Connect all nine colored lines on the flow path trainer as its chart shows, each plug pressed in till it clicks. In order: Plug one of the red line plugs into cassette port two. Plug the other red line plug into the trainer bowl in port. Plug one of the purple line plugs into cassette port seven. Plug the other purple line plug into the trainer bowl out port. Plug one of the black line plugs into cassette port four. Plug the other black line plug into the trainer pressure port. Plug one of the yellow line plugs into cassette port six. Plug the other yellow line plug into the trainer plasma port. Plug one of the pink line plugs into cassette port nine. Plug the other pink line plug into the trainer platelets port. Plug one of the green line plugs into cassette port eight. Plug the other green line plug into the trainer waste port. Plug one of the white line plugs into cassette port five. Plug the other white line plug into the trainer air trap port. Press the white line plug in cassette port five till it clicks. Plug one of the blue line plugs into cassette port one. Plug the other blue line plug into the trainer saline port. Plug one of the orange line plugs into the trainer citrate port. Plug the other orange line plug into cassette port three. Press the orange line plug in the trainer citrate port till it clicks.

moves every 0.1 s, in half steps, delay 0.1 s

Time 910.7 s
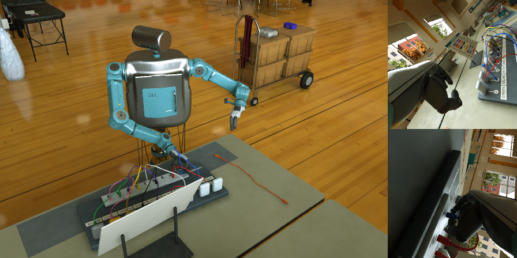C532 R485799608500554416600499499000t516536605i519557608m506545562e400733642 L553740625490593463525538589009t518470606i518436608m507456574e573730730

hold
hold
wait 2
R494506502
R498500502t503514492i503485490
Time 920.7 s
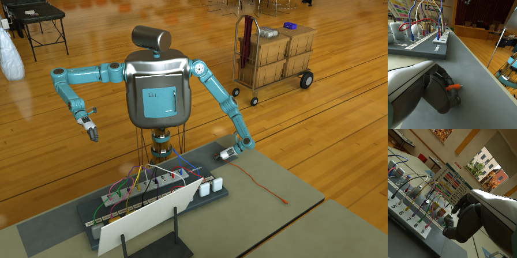C532 R380739596521593469552462423009t518530606i518564608m506544574e316692687 L537814667446567551567497574002t518466606i519443607m507455563e556749715

hold
Lt500493497i501507497
L500500502t501489494i502511494m500500501
L500496502t502486493i503513493
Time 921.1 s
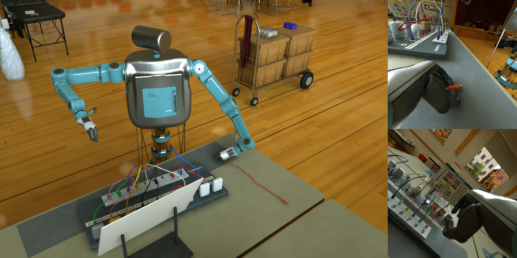C532 R380739596521593469552462423009t518530606i518564608m506544574e316692687 L537814667446567552567497574002t518466606i518443608m507455563e556749715

L500488500i503514492
L500476500t502485492
L500456500t501487493i502512493m500500499
L502434498t501491496i502508495
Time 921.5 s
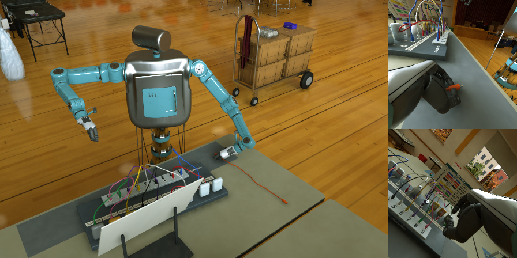C532 R380739596521593469552462423009t518530606i518564608m506544574e316692687 L537811667446567552567496574001t518466606i519444608m507455563e557748717

L502412498t500492497i499507496
L502400498500498500500t501491495i497509495
L502398496496492498500t502489494i500510494
L504404494494486494500t502488493i502511493
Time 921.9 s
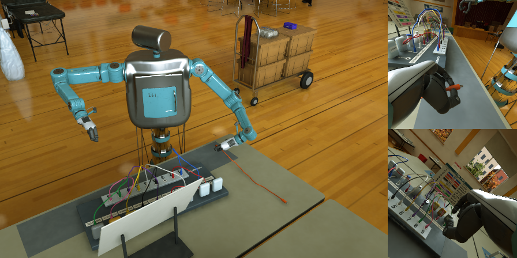C532 R380739596521593469552462423009t518530606i518564608m506544574e316692687 L537797667447567552567496574002t517466607i519444608m507455563e563743724

L503414492489480489500t503487493i503512493
L503422492487474487500t502485492i503514491
L505426492485472485500
L507428487485470483500
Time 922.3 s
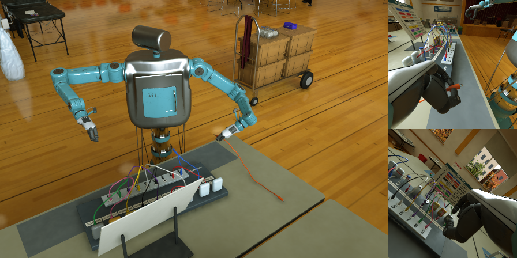C532 R380739596521593469552462423009t518530606i518564608m506544574e316692687 L538778665446574541558496582001t518465606i518444608m507455562e569735735

L511428481483468483500
L516430475483468483500
L520432473483470481500
L520432471483470481500t501487493i502512492
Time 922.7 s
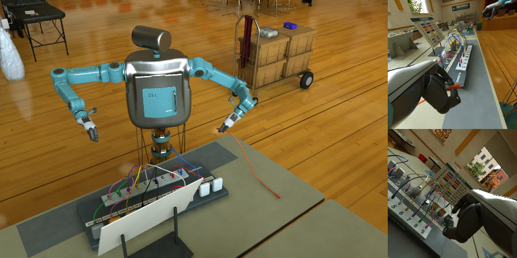C532 R380739596521593469552462423009t518530606i518564608m506544574e316692687 L540761660450585517535501594001t518465606i519444608m507455562e571728744

L520430471485470481500t501492496i501508495
L520430469485468481500t501493497i500507496
L519432463483468481500
L521436454483470483500
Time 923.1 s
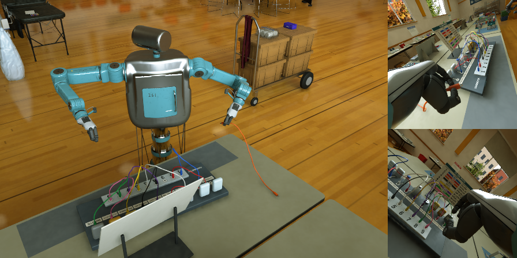C532 R380739596521593469552462423009t518530606i518564608m506544574e316692687 L544748654460592500517508598001t518466606i519444608m507455562e572725746

L524438444483470483500
L524440434483468481500
L521442428483468481500t501492496i502508496
L517444429483470481500t501491495i502509495
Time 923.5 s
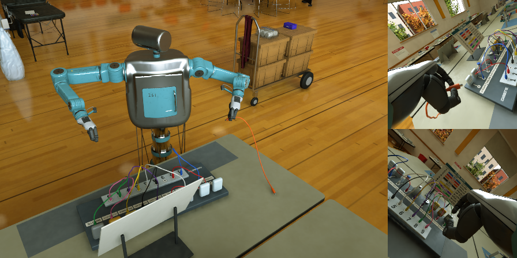C532 R380739596521593469552462423009t518530606i518564608m506544574e316692687 L550733641477595479494521598001t518466606i518444608m507455562e577718741

L510448437485472483500t501489494i502510494
L506454447485474483500t502488494i502512493
L507456453485472483500t502486492i502513491e503326458
L503454452485470483500e484328441
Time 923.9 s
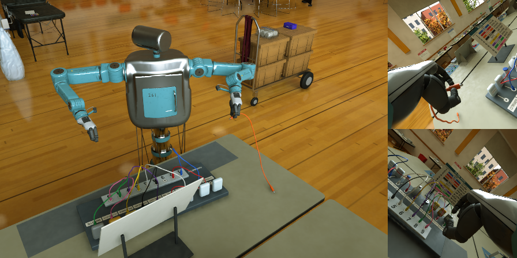C532 R380739596521593469552462423009t518530606i518564608m506544574e316692687 L554722627495594465478533592001t518465606i518444608m507455562e583695731

L495456450485470483500
L499464456483470483500i502514491
L508472467481470481500
L515480479481468481500t500489495i501511494
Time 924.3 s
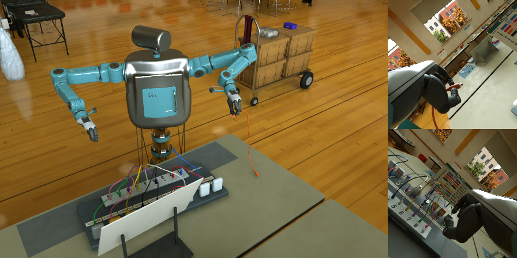C532 R380739596521593469552462423009t518530606i518564608m506544574e316692687 L555713617516589457464546581001t519465606i520444608m507455562e579666718

L515484485483468481500t500493497i500507496
L517486485485468481500
L523488484485470481500t501492496i502508495
L527488482483470479500t501490496i502509495
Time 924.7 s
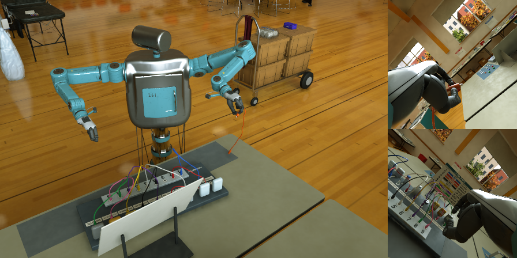C532 R380739596521593469552462423009t518530606i518564608m506544574e316692687 L559709613538579452455561565001t518466606i519444608m507455562e573658705

L531488478483468479500t501490495i502510494
L530490474485468481500
L530490474485468481500
L531488478483468481500t501489494
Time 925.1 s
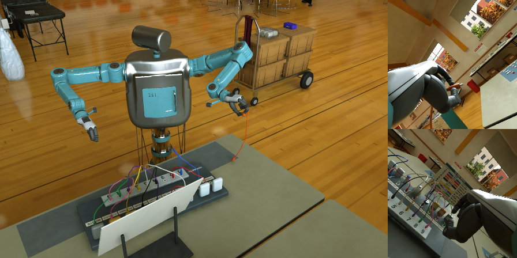C532 R380739596521593469552462423009t518530606i518564608m506544574e316692687 L566706608559566454452575546001t518466606i519444608m507455562e566657691

L531488478483470481500
L533488478485470481500
L534486476487474483500i502511493
L534480472489480487500
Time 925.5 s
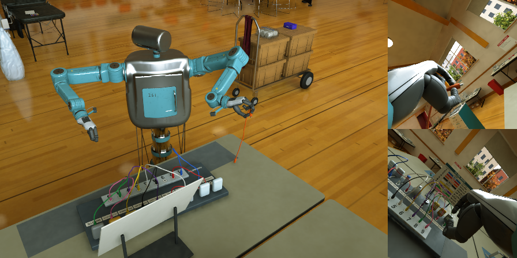C532 R380739596521593469552462423009t518530606i518564608m506544574e316692687 L573703604577552463455585525001t518465606i519444608m507455562e559660679

L532474470493488492500t501489495e493516482
L524466474496494496500t503490495i494508495e504510498
L517458483t504489494i494508495
L508444493t504490495
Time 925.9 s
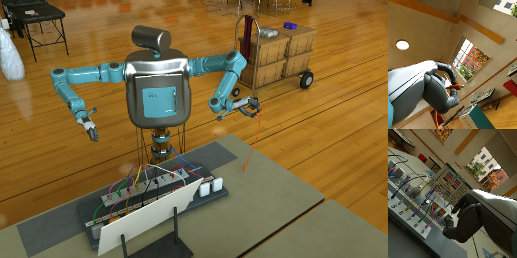C532 R380739596521593469552462423009t518530606i518564608m506544574e316692687 L580697598584545469458589516001t516466607i525445607m507455562e556663675

L500434498t503493496i498506496
L498430500t502493497
L500438500i501506497e505482518
L502452500e509494513
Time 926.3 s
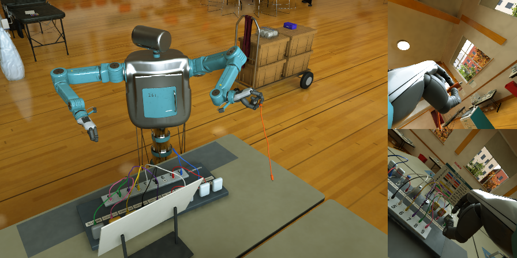C532 R380739596521593469552462423009t518530606i518564608m506544574e316692687 L581684597584545468458590516001t519466606i519444608m507455562e556657678

L502472500e507500508
L500488500
L500496500500500498500
hold
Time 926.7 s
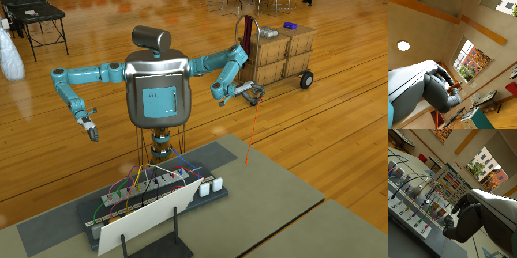C532 R380739596521593469552462423009t518530606i518564608m506544574e316692687 L581677597584545468458590516001t519466606i519444608m507455562e558656680

hold
hold
hold
hold
